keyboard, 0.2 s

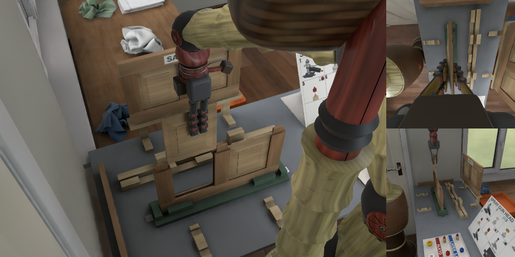R -17 676 658, 0 100 -1, -36 1 93, 12. Camera 1841, -3 72 69, 100 4 0

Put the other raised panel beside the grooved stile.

> f4 x11
